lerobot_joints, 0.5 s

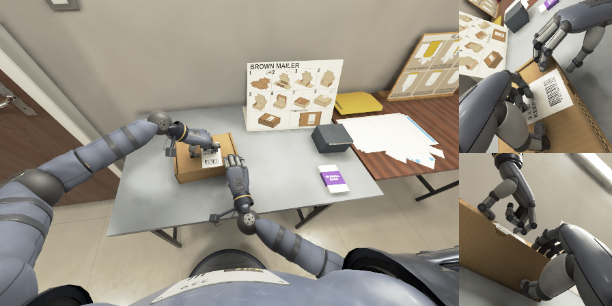R joints -2 21 -52 106 97 47 -85, 469 -39 54, 81 11 -58, 58 5 81, 53, tips 15 13 124, 21 81 126, 4 81 125, -13 82 122, -27 83 109. L joints 59 34 -74 88 89 -53 -39, 526 44 71, 1 -7 -100, -15 99 -7, 26, tips 17 -18 107, 16 -76 107, 6 -43 75, -10 -40 66, -22 -40 60. Torso joints 725. Base. Head -6 54. Camera 122 -8 627, 59 -6 -81, -11 -99 0
{"right_j1.pos": -2.4, "right_j2.pos": 21.1, "right_j3.pos": -52.2, "right_j4.pos": 106.5, "right_j5.pos": 97.2, "right_j6.pos": 47.3, "right_j7.pos": -84.9, "right_grip.pos": 55, "right_thumb_x.pos": 14.8, "right_thumb_y.pos": 13.0, "right_thumb_z.pos": 124.4, "right_index_x.pos": 20.9, "right_index_y.pos": 81.0, "right_index_z.pos": 125.7, "right_middle_x.pos": 4.2, "right_middle_y.pos": 81.1, "right_middle_z.pos": 125.1, "right_ring_x.pos": -12.8, "right_ring_y.pos": 81.7, "right_ring_z.pos": 121.9, "right_little_x.pos": -27.5, "right_little_y.pos": 83.4, "right_little_z.pos": 109.0, "left_j1.pos": 58.7, "left_j2.pos": 33.7, "left_j3.pos": -73.7, "left_j4.pos": 87.9, "left_j5.pos": 89.2, "left_j6.pos": -52.9, "left_j7.pos": -39.3, "left_grip.pos": 28, "left_thumb_x.pos": 16.6, "left_thumb_y.pos": -18.0, "left_thumb_z.pos": 106.5, "left_index_x.pos": 16.4, "left_index_y.pos": -75.6, "left_index_z.pos": 107.2, "left_middle_x.pos": 5.8, "left_middle_y.pos": -43.2, "left_middle_z.pos": 74.5, "left_ring_x.pos": -10.0, "left_ring_y.pos": -39.8, "left_ring_z.pos": 66.3, "left_little_x.pos": -21.6, "left_little_y.pos": -39.5, "left_little_z.pos": 59.5, "t1.pos": 725.3, "forward.pos": 0.0, "left.pos": 0.0, "turn_left.pos": 0.0, "pan.pos": -6.1, "tilt.pos": 53.9}

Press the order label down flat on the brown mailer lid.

{"right_j1.pos": -2.3, "right_j2.pos": 21.0, "right_j3.pos": -52.2, "right_j4.pos": 106.2, "right_j5.pos": 97.9, "right_j6.pos": 47.1, "right_j7.pos": -85.1, "right_grip.pos": 52, "right_thumb_x.pos": 15.5, "right_thumb_y.pos": 12.8, "right_thumb_z.pos": 124.4, "right_index_x.pos": 20.9, "right_index_y.pos": 80.0, "right_index_z.pos": 124.8, "right_middle_x.pos": 4.4, "right_middle_y.pos": 75.4, "right_middle_z.pos": 124.2, "right_ring_x.pos": -12.8, "right_ring_y.pos": 81.1, "right_ring_z.pos": 121.9, "right_little_x.pos": -27.9, "right_little_y.pos": 83.5, "right_little_z.pos": 109.0, "left_j1.pos": 58.9, "left_j2.pos": 32.3, "left_j3.pos": -73.8, "left_j4.pos": 87.0, "left_j5.pos": 88.6, "left_j6.pos": -52.8, "left_j7.pos": -38.7, "left_grip.pos": 27, "left_thumb_x.pos": 16.6, "left_thumb_y.pos": -18.8, "left_thumb_z.pos": 105.8, "left_index_x.pos": 16.1, "left_index_y.pos": -74.8, "left_index_z.pos": 107.3, "left_middle_x.pos": 5.8, "left_middle_y.pos": -43.2, "left_middle_z.pos": 74.6, "left_ring_x.pos": -10.1, "left_ring_y.pos": -39.9, "left_ring_z.pos": 66.5, "left_little_x.pos": -21.2, "left_little_y.pos": -39.7, "left_little_z.pos": 59.7, "t1.pos": 725.0, "forward.pos": 0.0, "left.pos": 0.0, "turn_left.pos": 0.0, "pan.pos": -5.9, "tilt.pos": 53.9}
